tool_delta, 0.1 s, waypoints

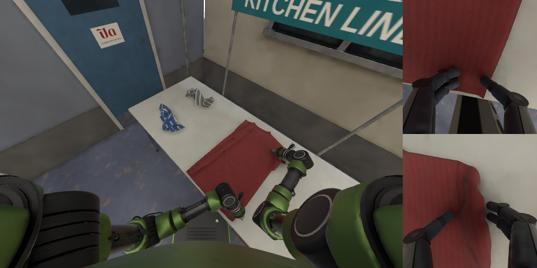R 521 829 391, 29 92 28, 69 0 -72, 60, tips 0 -39 145, 12 38 146, -12 38 146. L 161 834 76, 2 100 2, 79 0 -62, 36, tips 0 27 145, 12 -26 147, -12 -26 146. Base. Head 0 55. Camera 1633, 0 82 57, 100 0 0

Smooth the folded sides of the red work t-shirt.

R500500500500501500484t500508500i500492500m500492500 L500496502501501500485t500492500i500508500m500507500 B500500500 E500499
